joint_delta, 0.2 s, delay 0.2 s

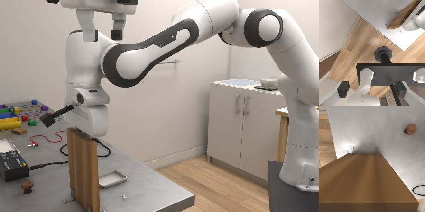R joints 36 40 -1 75 1 62 -19, 663 80 173, 3 4 -100, 81 -58 0, 5. L joints 3 -24 5 117 2 87 7, 481 293 450, 0 0 -100, 0 -100 0, 80. Camera 243 760 452, 29 -93 -23, -96 -29 0

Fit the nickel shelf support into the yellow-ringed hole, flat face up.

R500499500501500498500515
